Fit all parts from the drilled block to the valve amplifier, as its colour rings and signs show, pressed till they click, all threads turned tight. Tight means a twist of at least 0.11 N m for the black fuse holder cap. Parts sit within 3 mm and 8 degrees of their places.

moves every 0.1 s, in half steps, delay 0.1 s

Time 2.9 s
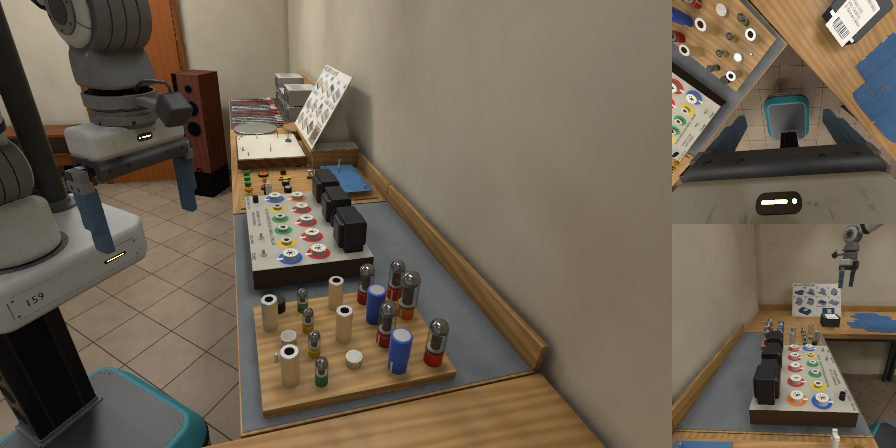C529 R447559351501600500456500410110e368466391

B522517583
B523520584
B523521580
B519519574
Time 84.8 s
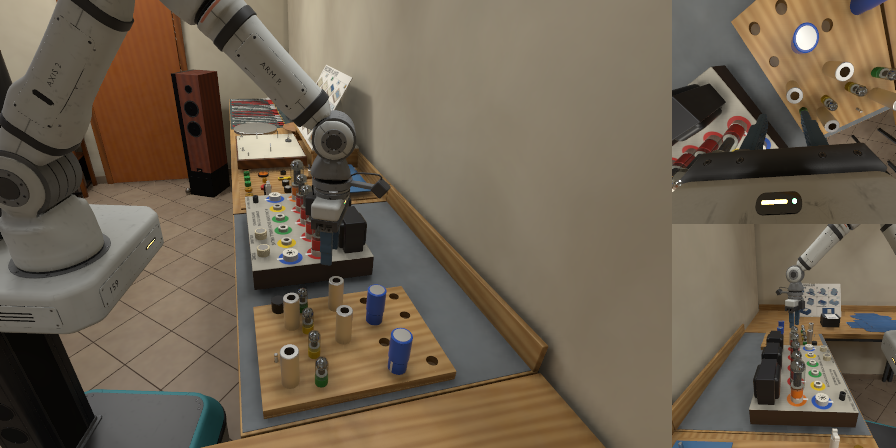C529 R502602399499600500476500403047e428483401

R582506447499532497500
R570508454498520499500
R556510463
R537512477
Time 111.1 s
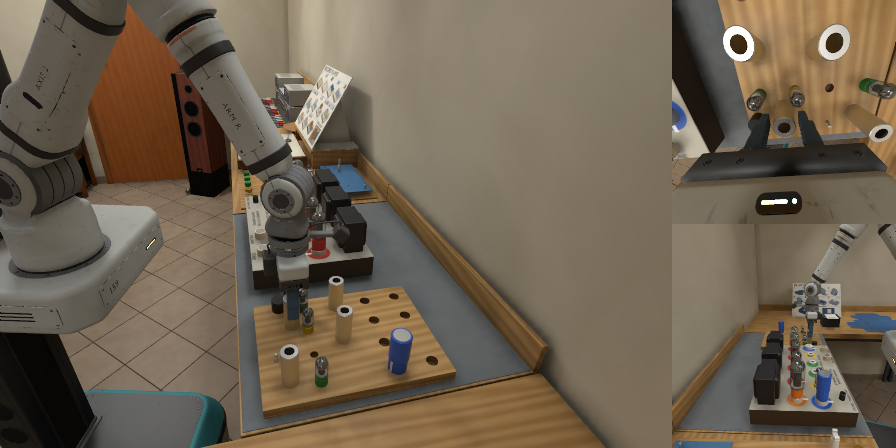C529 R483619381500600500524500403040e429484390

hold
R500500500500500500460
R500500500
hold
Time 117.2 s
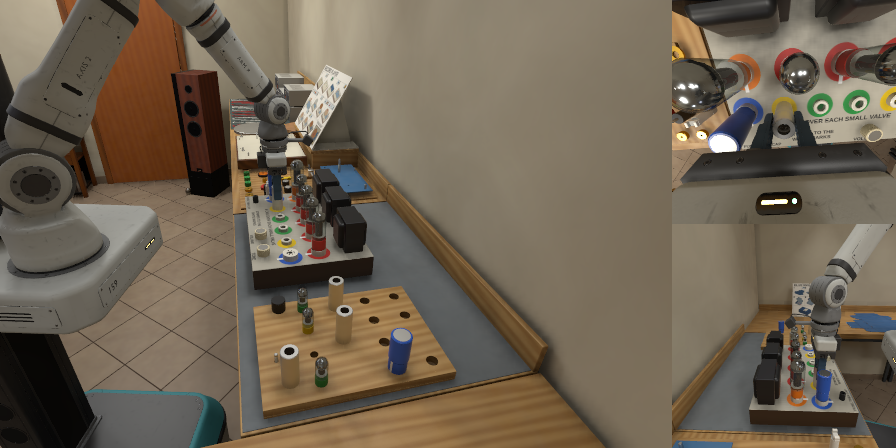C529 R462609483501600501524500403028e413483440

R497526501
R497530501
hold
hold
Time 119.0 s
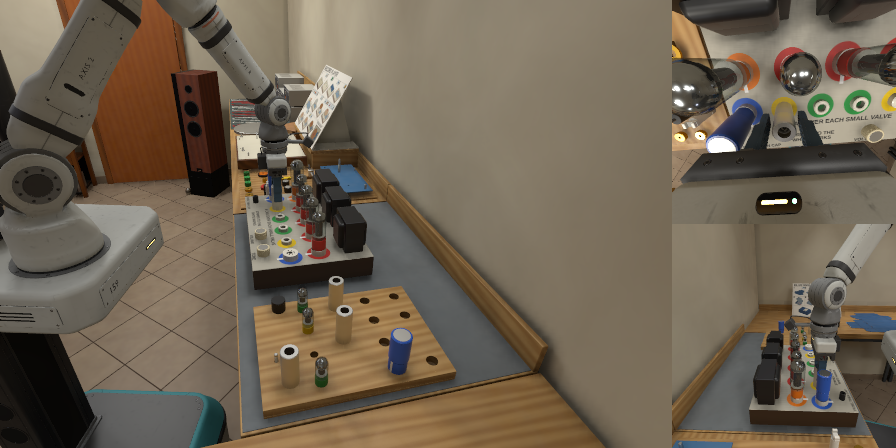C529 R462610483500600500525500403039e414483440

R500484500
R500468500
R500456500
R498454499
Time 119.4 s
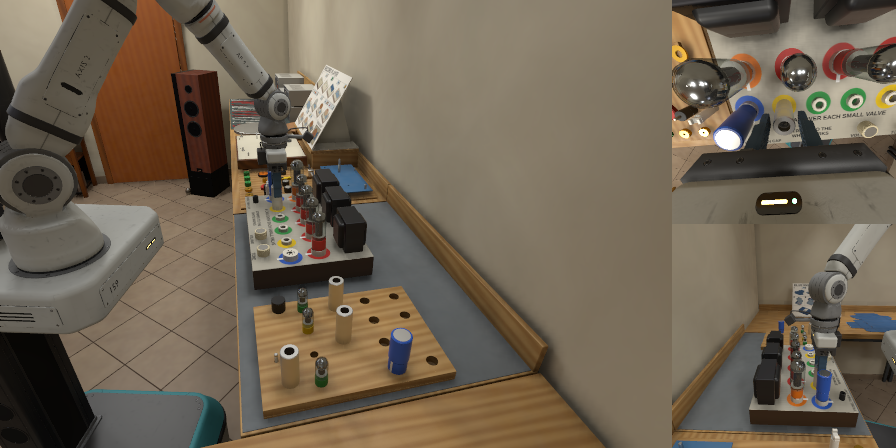C529 R462606483500600500525500403039e412482439

R500458500
R500466500
R500482500
R500494500
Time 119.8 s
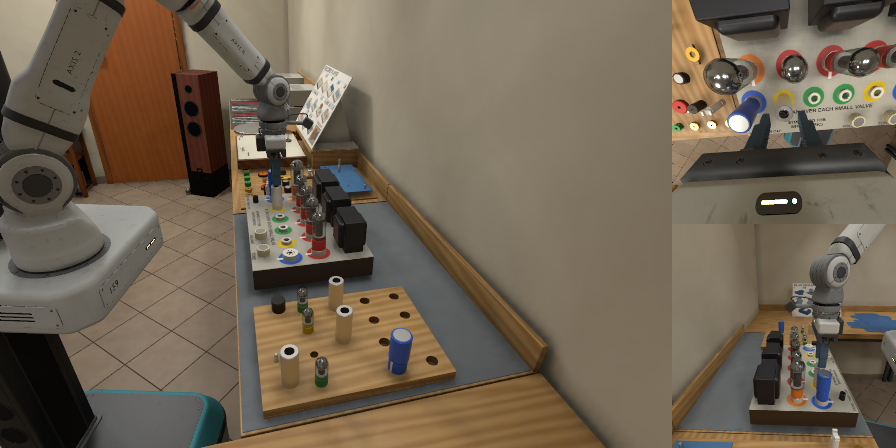C529 R462597483500600500525500403039e408478436

hold
R500500500500500500461
hold
hold
hold
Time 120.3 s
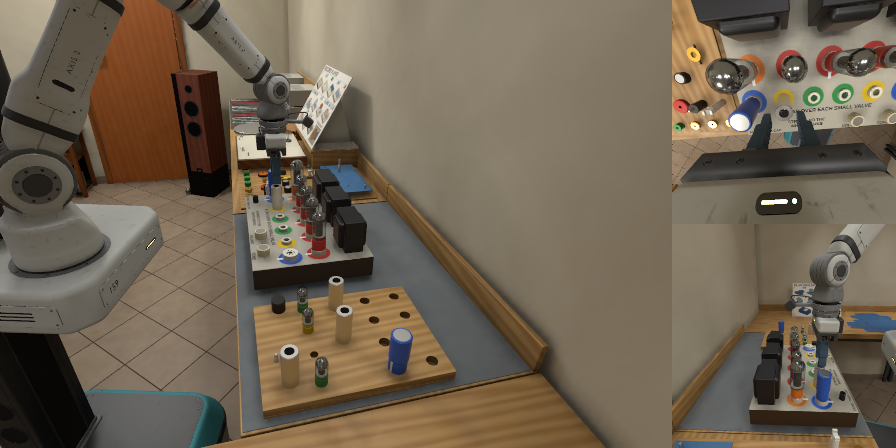C529 R462597483500600500525500403031e408478435

hold
hold
hold
hold
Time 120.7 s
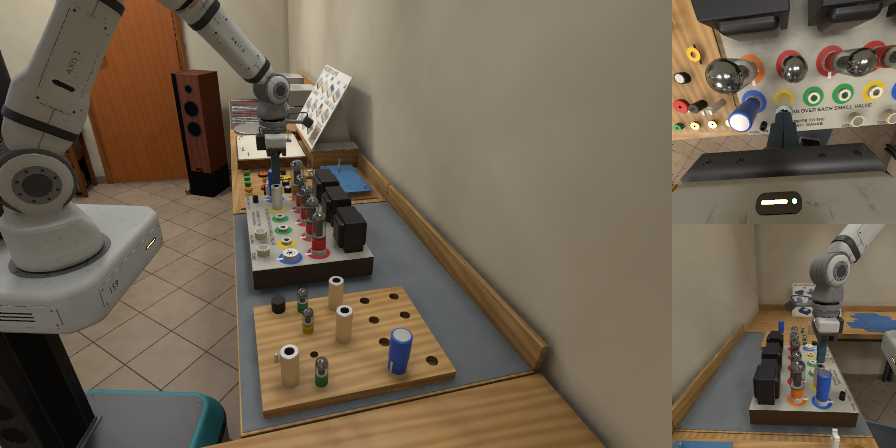C529 R462597483500600500525500403000e408478435

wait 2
R500506500
R500514500
R500514500
R500512500
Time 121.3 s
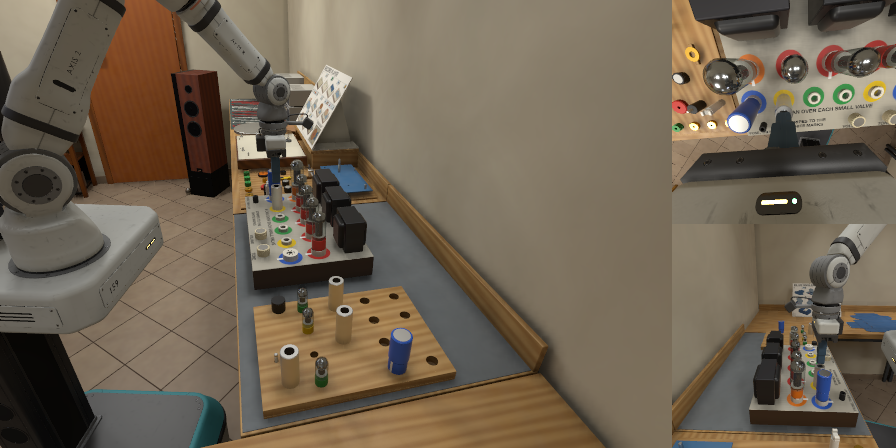C529 R462599483500600500525500403000e409479436

R500508500
R500508500
R500508500
R498508499
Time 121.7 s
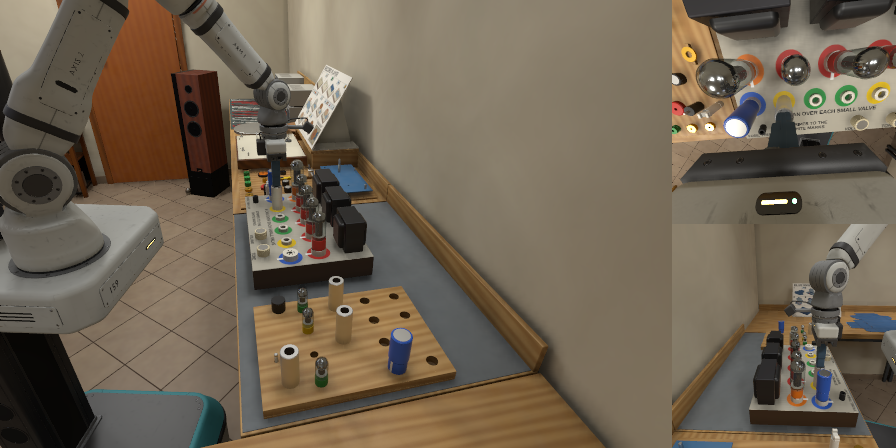C529 R462601483500600500525500403000e410480437

R500510500
R500512500
R500516500
R500520500
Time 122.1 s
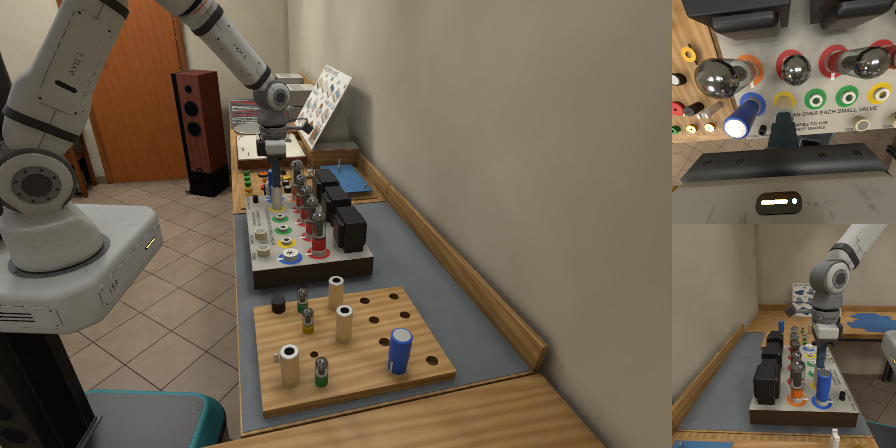C529 R462601483500600500525500403000e410480437

R498524499
R498526499
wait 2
R500530500
R500532500
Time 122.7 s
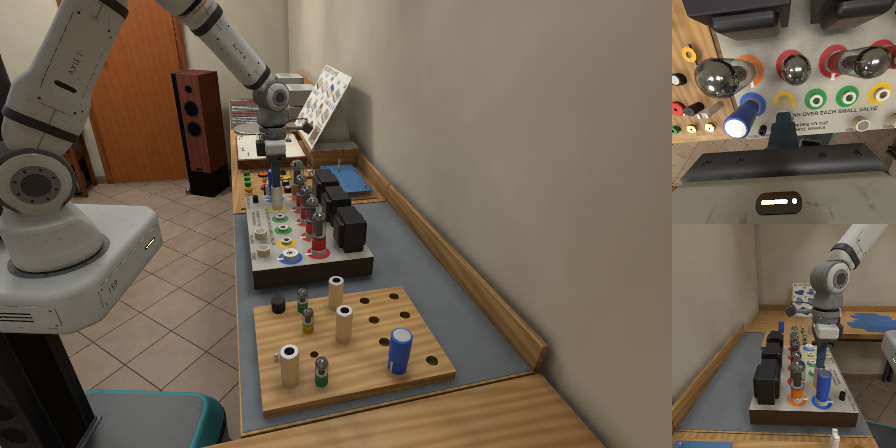C529 R462601483501600501525500403000e410480437

hold
hold
R500514500
R500498500
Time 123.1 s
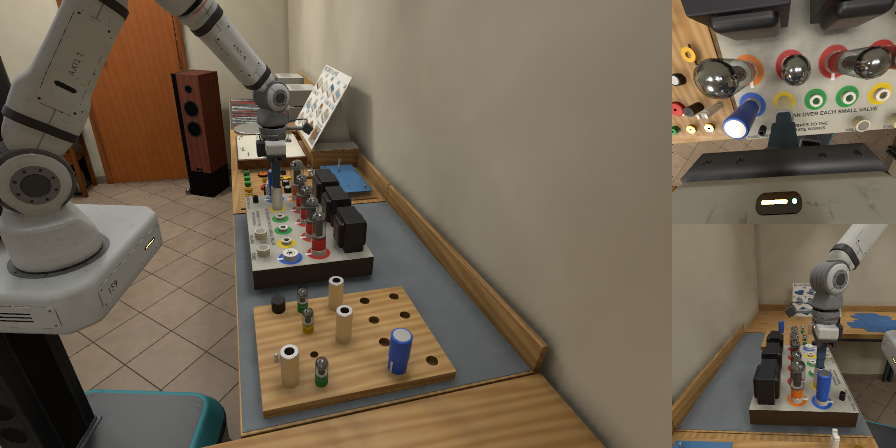C529 R462601483500600500525500403000e410480437

R498482499
R498470499
R500478500
hold
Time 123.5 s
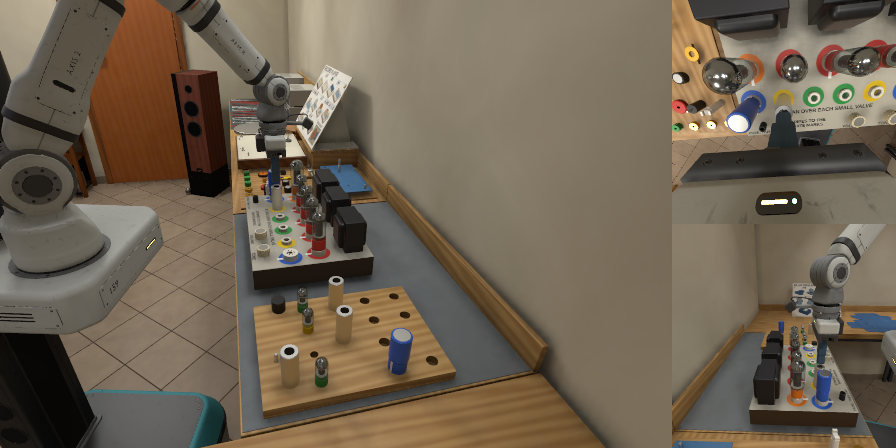C529 R461597483500600500525500403000e408479436

R500500500
hold
R499498497
R503492488
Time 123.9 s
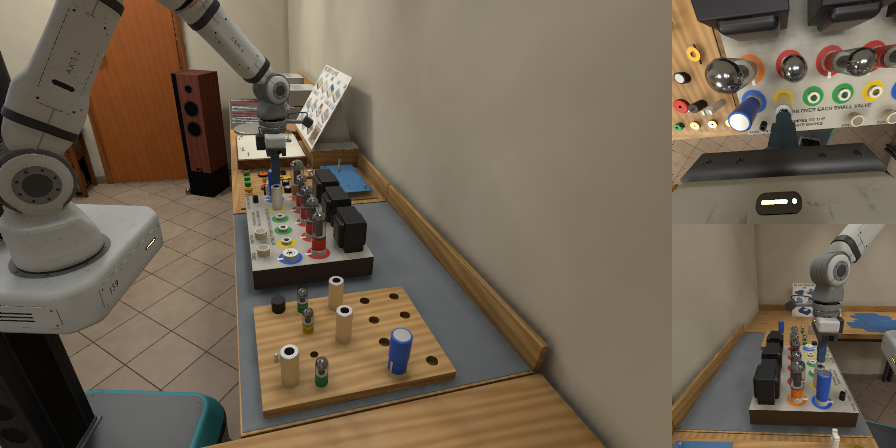C529 R462597483500600500525500403000e408478435

R509484470
R515486442
R521494420
R525500406
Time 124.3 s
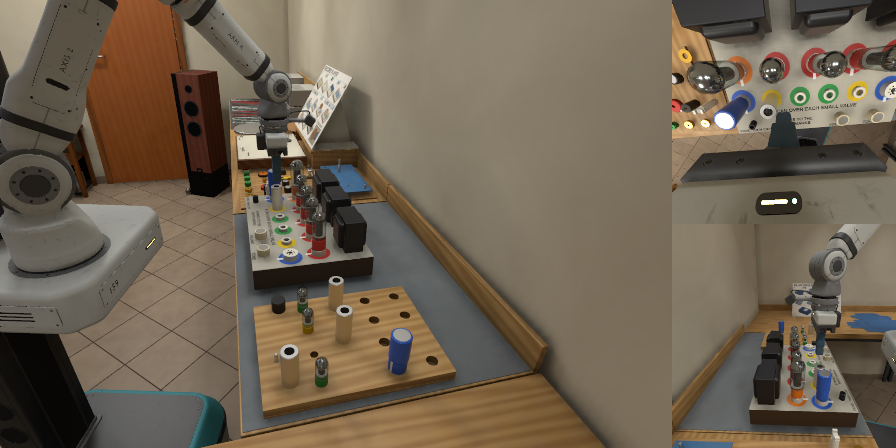C529 R464595474500600500525500403000e407476431

R528500398500500500532
R528500395
R528500395
R528500398
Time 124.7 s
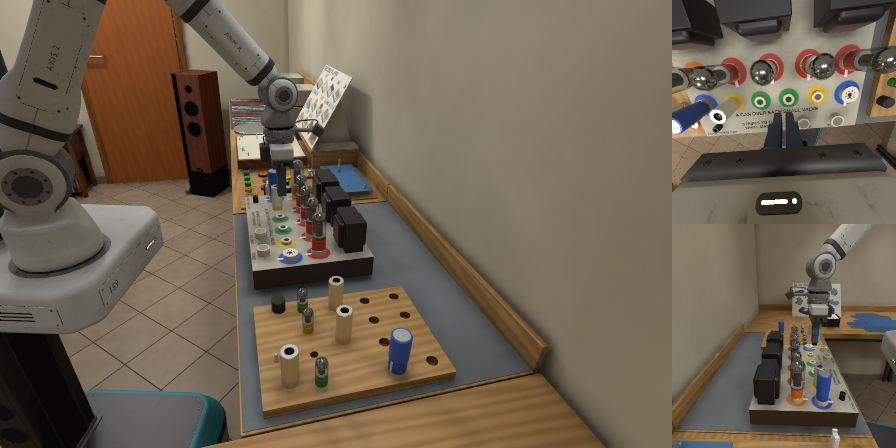C529 R470595453500600501525501403009e408474422

R528500398
R529500397
R528500395
R529502397
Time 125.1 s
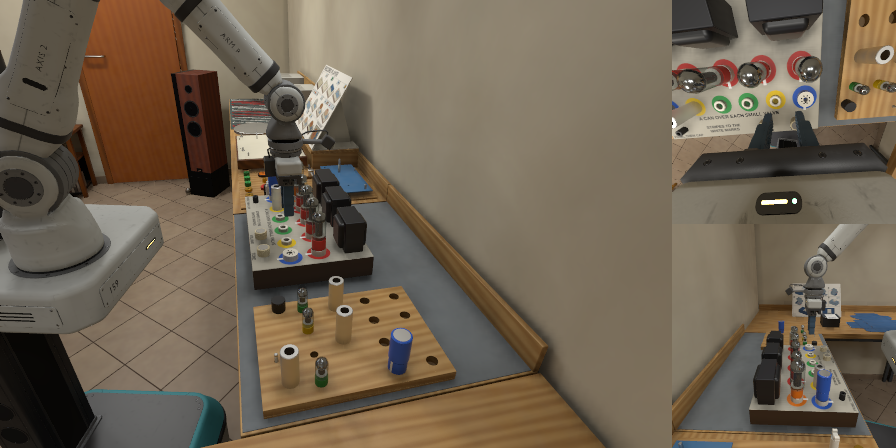C529 R476595431500600501525501403032e409473413

R529506397
R528514398
R527520400
R527532407
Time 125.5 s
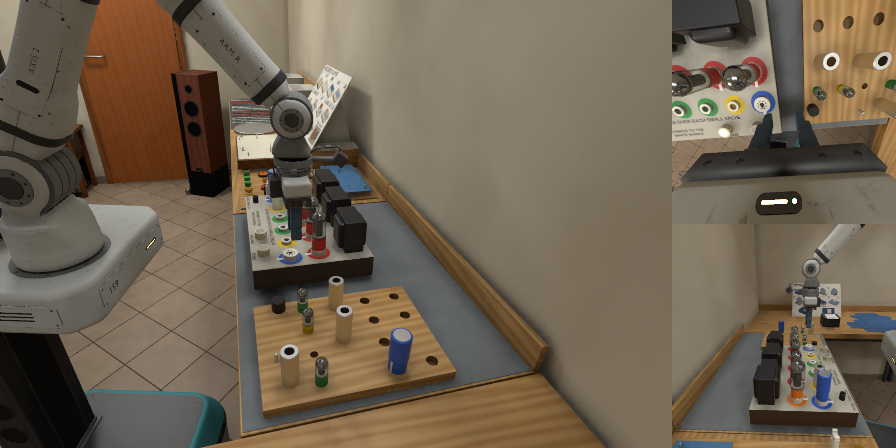C529 R482597409500600501525501403032e413474405

R524544419
R518552442
R510550463
R504540483
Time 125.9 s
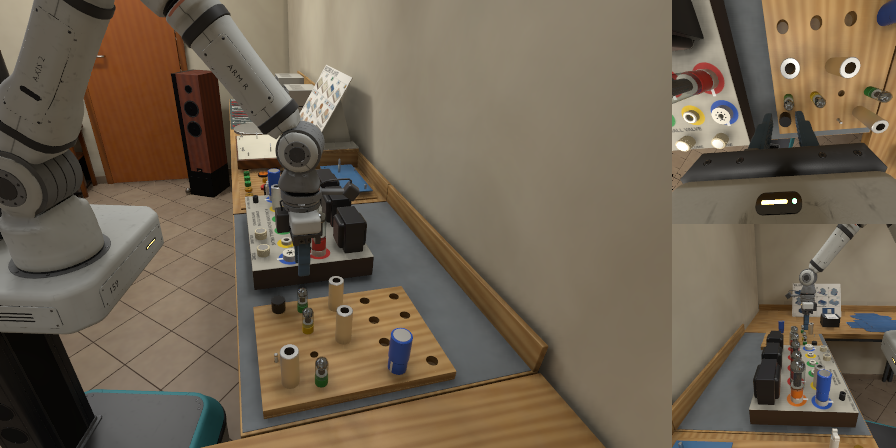C529 R487606393500600500525500403032e422479398

R502526494
R500512500
hold
hold
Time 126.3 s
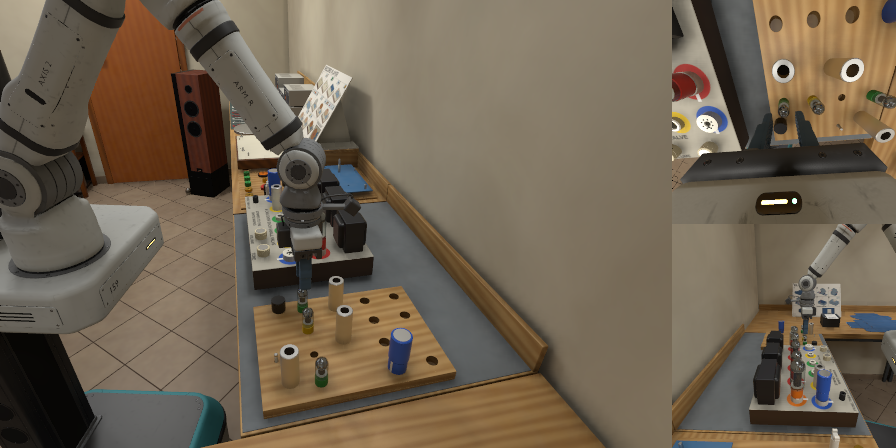C529 R487611392500600500525500403032e426482396

hold
hold
R497514501
R496530499
R498542499
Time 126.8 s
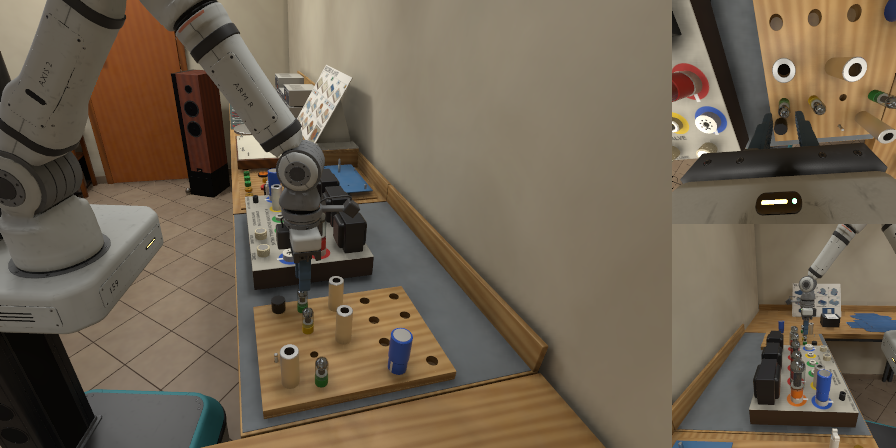C529 R487613392500600500525500403032e427482396

R500544500
R500540500
R500530500
R500516500
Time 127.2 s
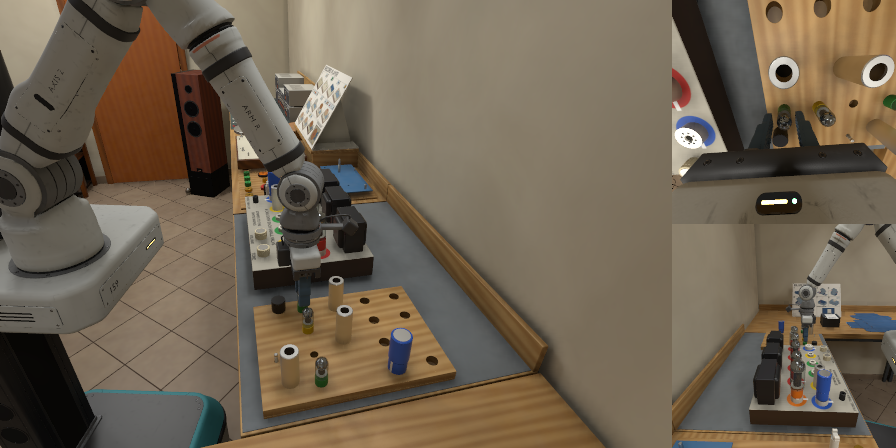C529 R487622392500600500525500403032e432486396

hold
hold
R498498499500498500468
hold
hold
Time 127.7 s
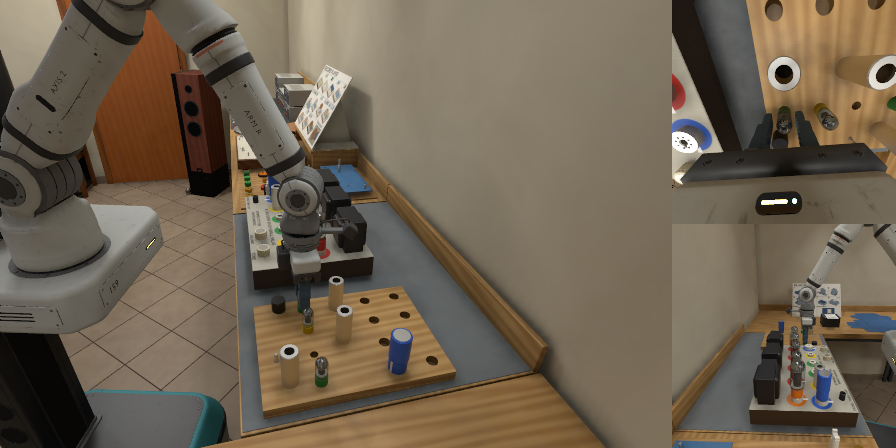C529 R487623392500600500525500403031e434487396

hold
hold
hold
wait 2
R500476500
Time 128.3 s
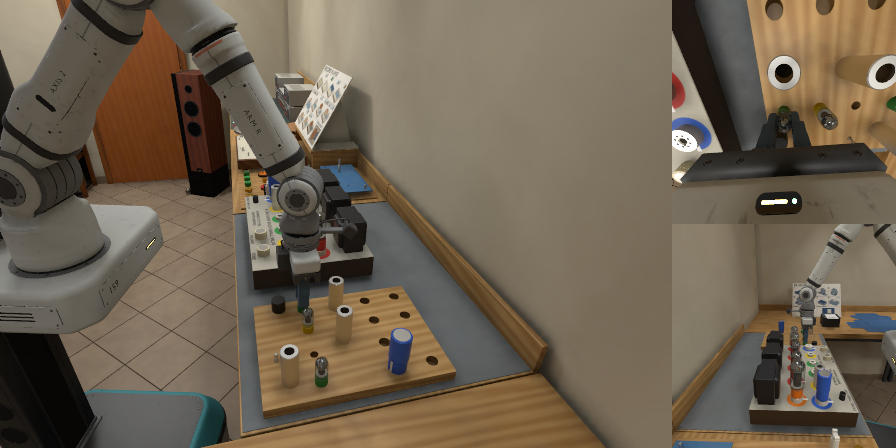C529 R487623392500600500525500403019e434487396

R501450503
R496426509
R493416522
R486422549
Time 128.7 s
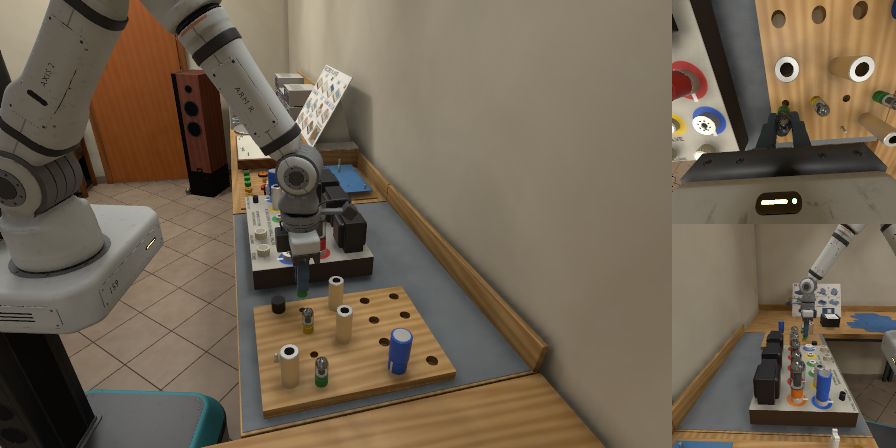C529 R486612393500600500525500403019e427482397

R480438576
R474462596
R471482603
R471494606
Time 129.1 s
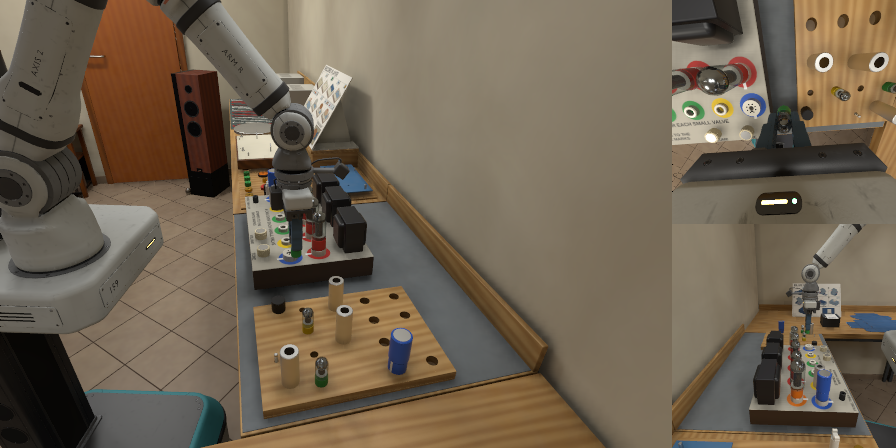C529 R482600410500600499525499403019e416475403

R470498608
R470500608
R470500608
R471500606
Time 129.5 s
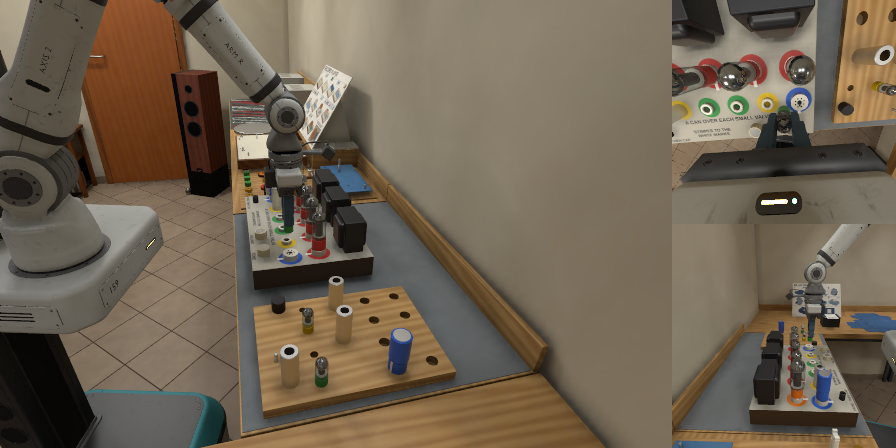C529 R475600433500600499525499403019e413474413

R471500606
R472502605
R473504600
R478506586
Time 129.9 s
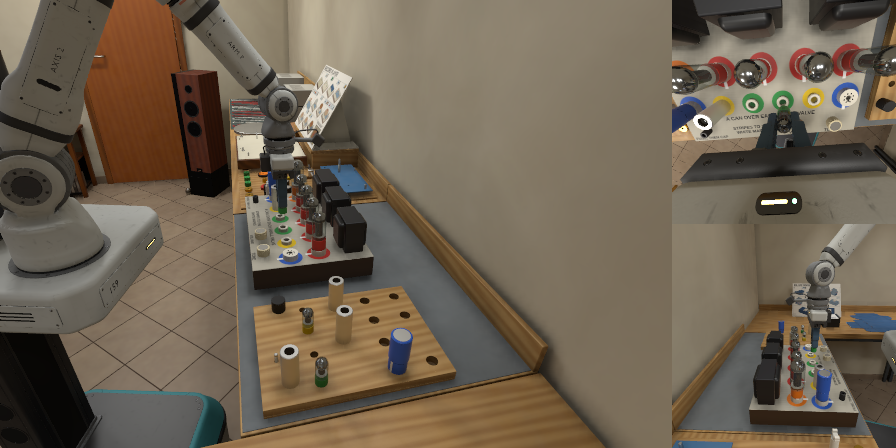C529 R469600455500600499525499403019e411475422

R483508568
R489510541
R494512520
R498510506
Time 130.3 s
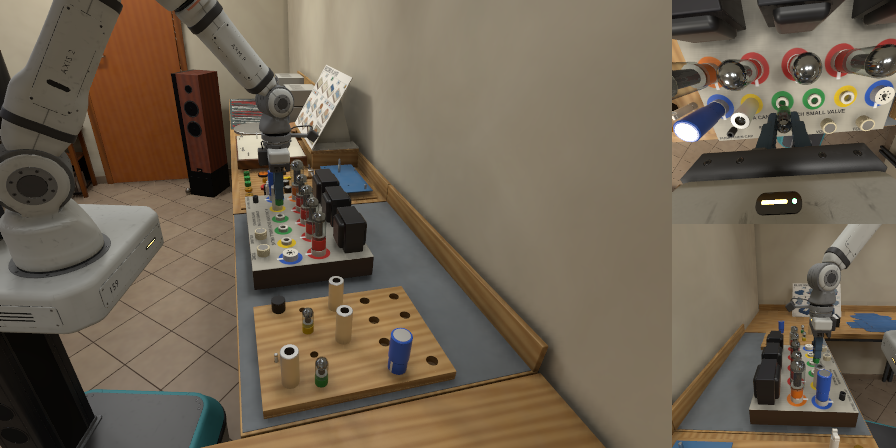C529 R465602468500600500525500403019e411477429

hold
hold
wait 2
R500508500
R501516498
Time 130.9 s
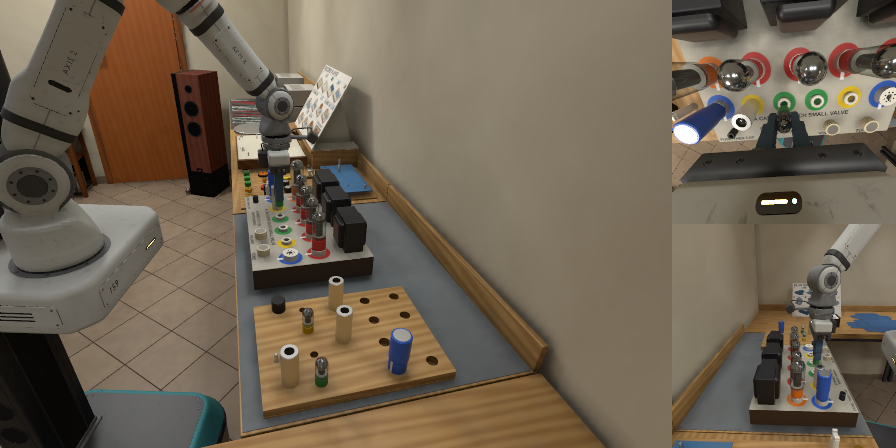C529 R465603468500600500525500403019e411478430

R501522498
R500522500
R500520500
R500516500
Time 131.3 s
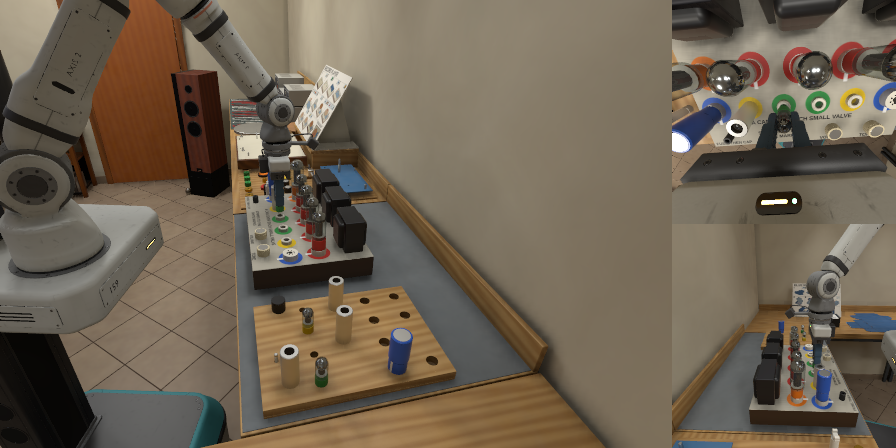C529 R466607468500600500525500403019e413479432

R500514500
R500516500
R500520500
R500522500
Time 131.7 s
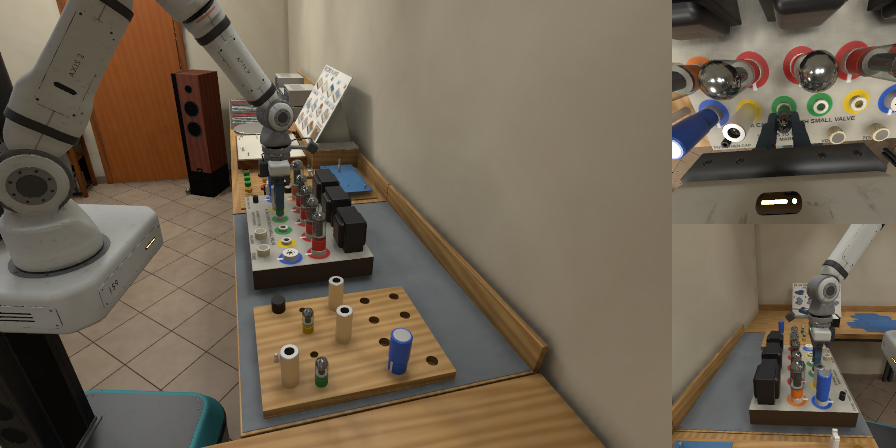C529 R466609468500600500525500403019e415480433

R500516500
hold
hold
R500506500
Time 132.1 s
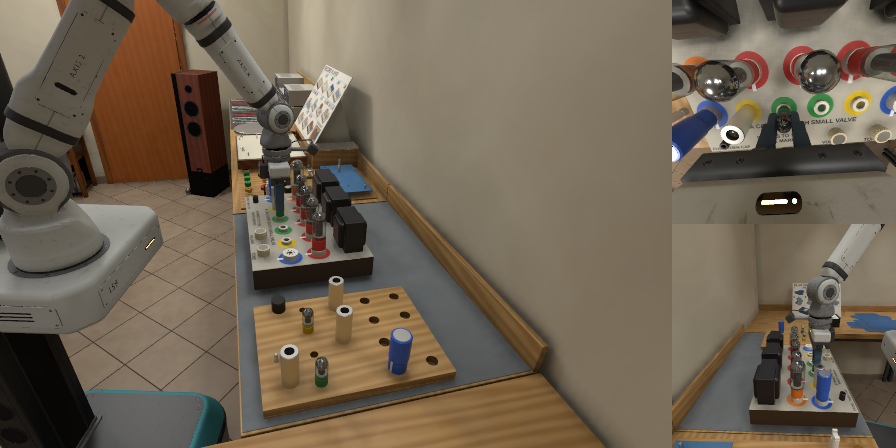C529 R466610468500600500525500403019e415481433

R500498500
R500496500
hold
hold
R500500500
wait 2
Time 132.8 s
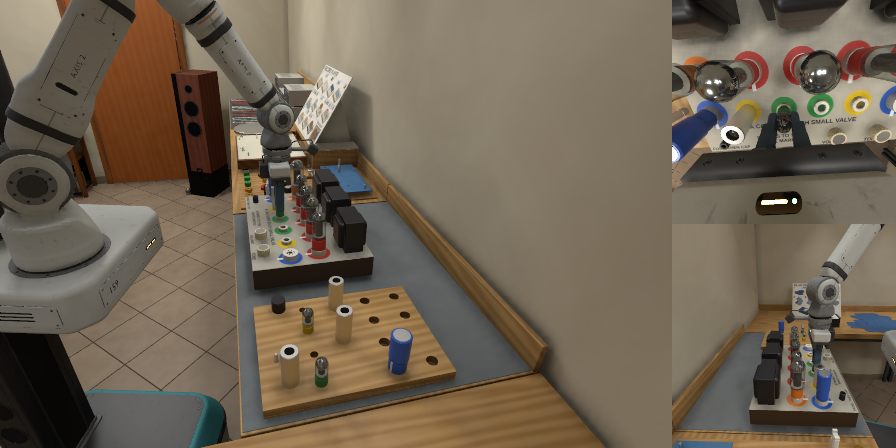C529 R466610468500600500525500403019e415481433

hold
R500500500500500500513
hold
hold
hold
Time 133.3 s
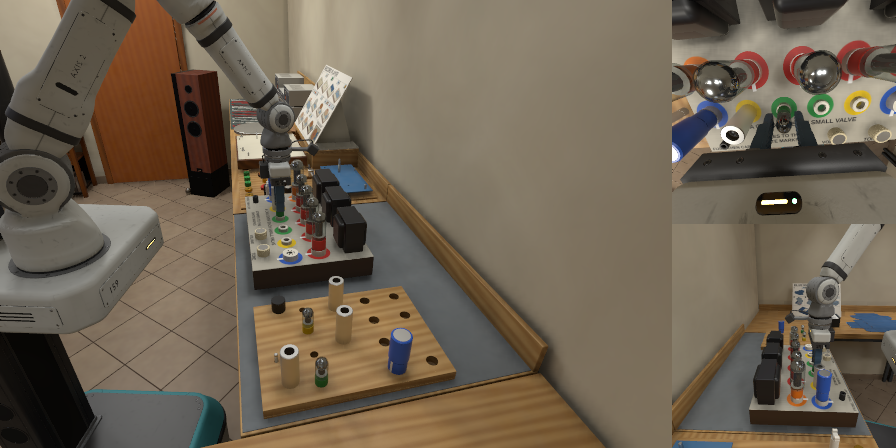C529 R466610468500600500525500403032e415481433

hold
hold
R500474500
R499448497
R500426493
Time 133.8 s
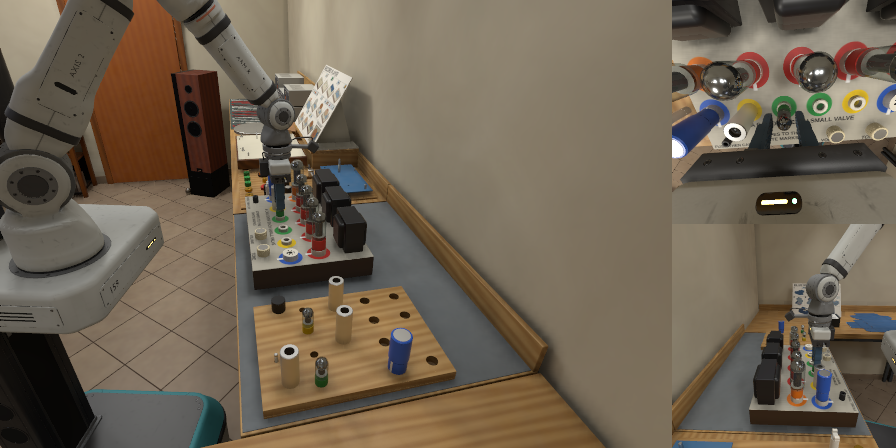C529 R466607468500600500525500403032e414480432

R502420479
R509440448
R514468412
R518490396
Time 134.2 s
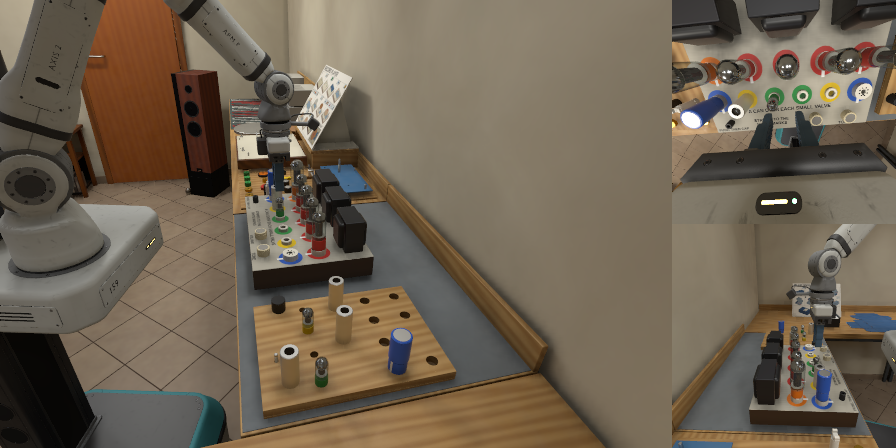C529 R467593460500600500525500403032e406474424

R517498393500500500509
R517500393
R518500391
R518500391
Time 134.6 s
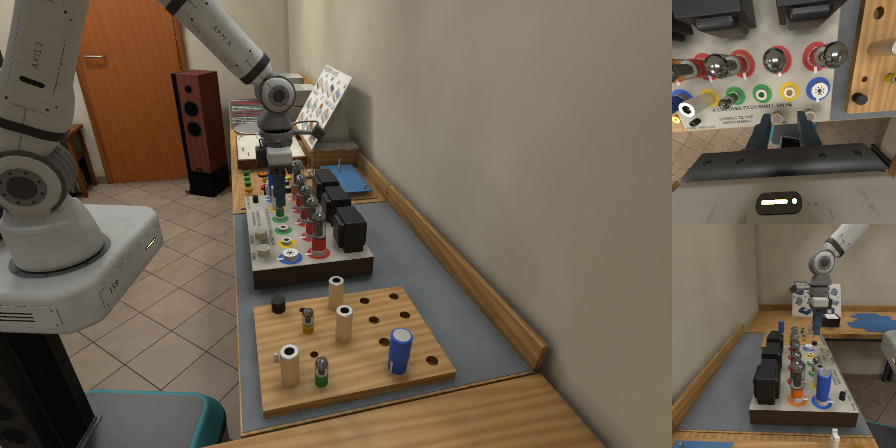C529 R471592437500600501525501403041e405471415

R518502391
R518500391
R518500391
R518500391
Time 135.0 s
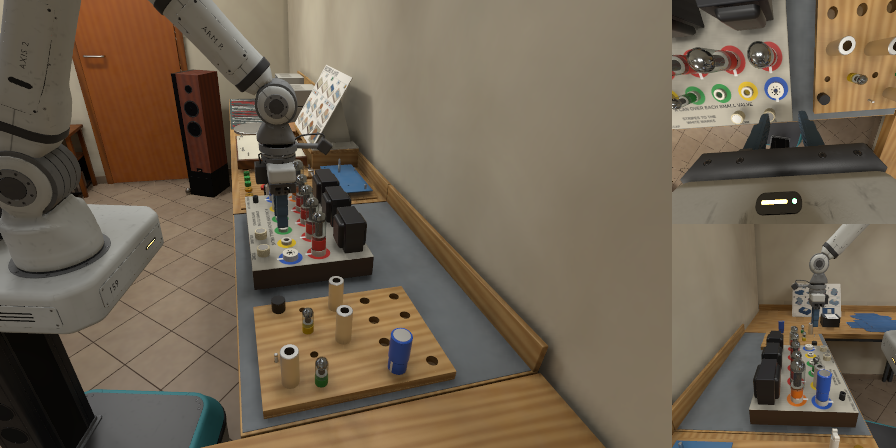C529 R475592414500600501525501403041e406471406

R518500391
R518502391
R517504393
R520506393
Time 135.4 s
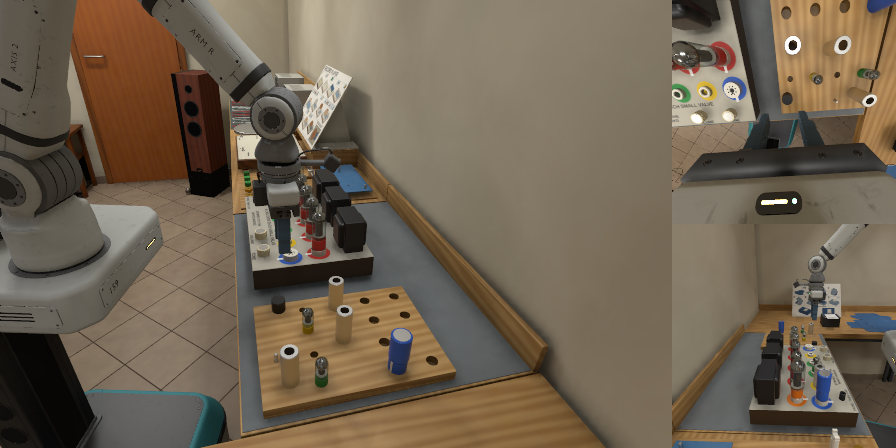C529 R479592391500600501525501403041e408471398

R520508393
R520514393
R518518396
R516530402
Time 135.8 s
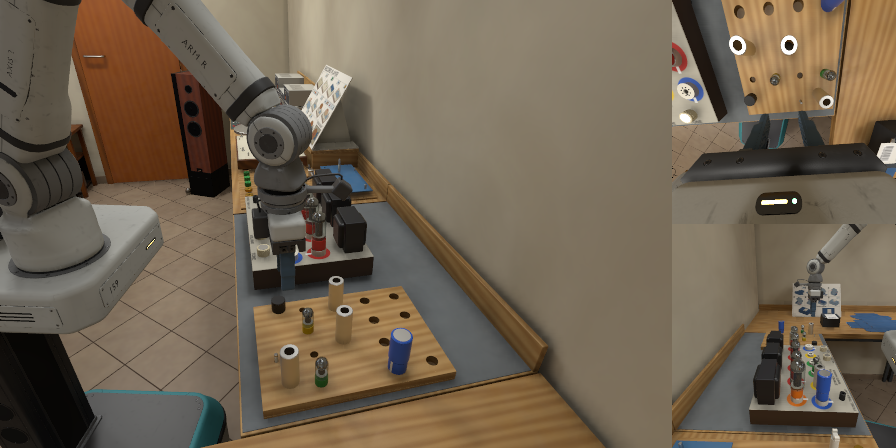C529 R483595368500600501526501403041e413475389

R515538411
R512546436
R508546460
R504536481
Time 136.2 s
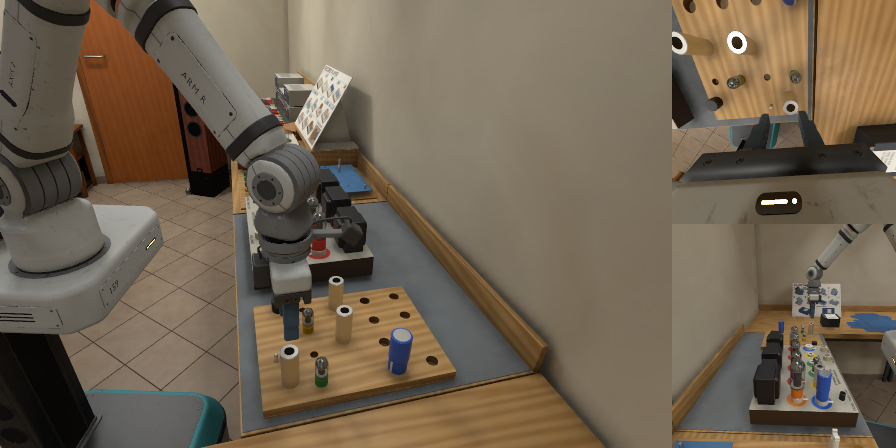C529 R485603352500600501526501403041e421481379

R500522493
R500510500
hold
R500500500
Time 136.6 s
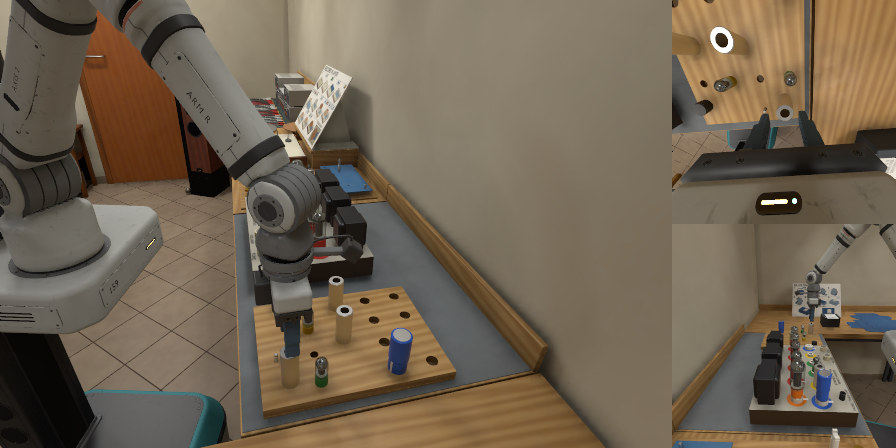C529 R486607350500600500526500403041e424483377

hold
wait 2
R498514499
R495528497
R496542495
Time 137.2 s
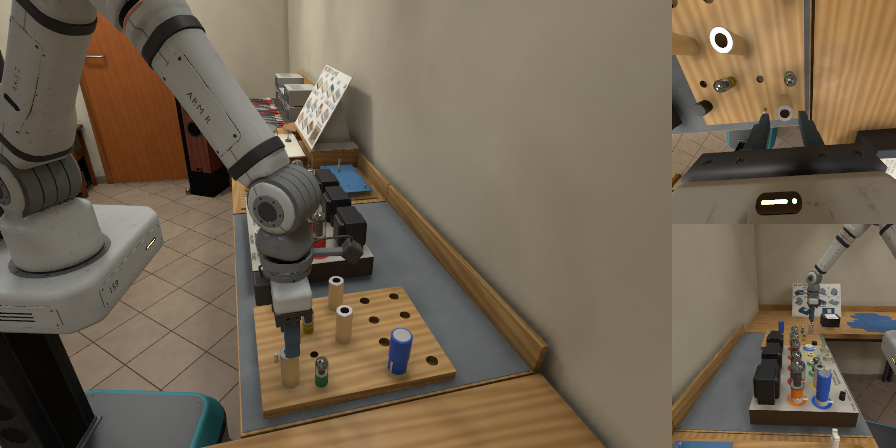C529 R486608350500600500526500403041e424484377

R499544497
R500538500
R500528500
R499516502
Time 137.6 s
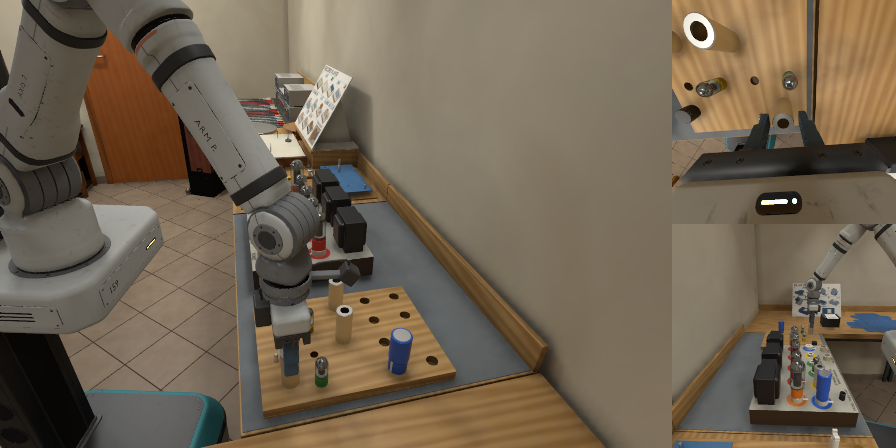C529 R485617349500600500525500403041e429488374

hold
hold
R500498500500502500460
hold
